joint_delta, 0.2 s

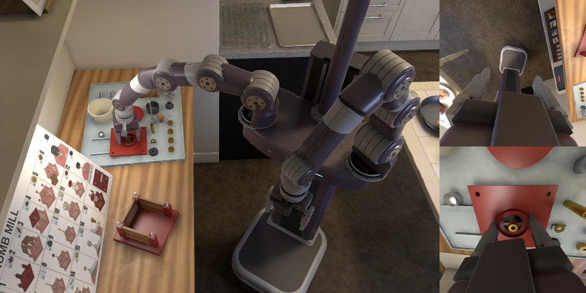R joints 75 78 16 43 3 38 52, 203 -705 35, 5 -6 -100, -76 64 -8, 68. L joints -25 7 16 117 0 40 24, 346 56 337, 0 0 -100, 0 -100 0, 94. Torso joints 880. Base. Camera 883 174 1292, -53 -33 -78, -53 85 0

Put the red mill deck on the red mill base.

R500496501503500500500490 B500500500
